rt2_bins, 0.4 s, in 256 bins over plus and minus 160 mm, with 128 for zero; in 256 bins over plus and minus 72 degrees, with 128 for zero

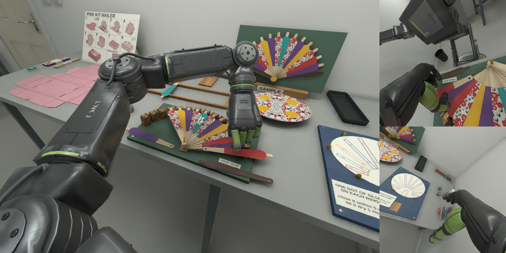R 441 -388 1162, 0 0 -100, 100 0 0, 96, tips 15 -12 123, 21 106 124, 4 106 125, -13 107 122, -28 104 102. L 429 142 915, -3 -4 -100, 84 54 -5, 21, tips 17 -22 107, 17 -72 108, 7 -43 74, -10 -40 66, -21 -39 59. Base. Head 35 40. Camera 92 47 1250, 63 45 -64, 58 -82 0

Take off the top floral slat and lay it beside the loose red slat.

0 128 129 129 128 128 128 0 128 128 128 128 128 128 128 128 128 128 128 128 128 128 128 125 177 132 130 128 193 199 128 128 128 128 128 128 128 128 128 128 128 128 128 128 128 128 128 128 128 128
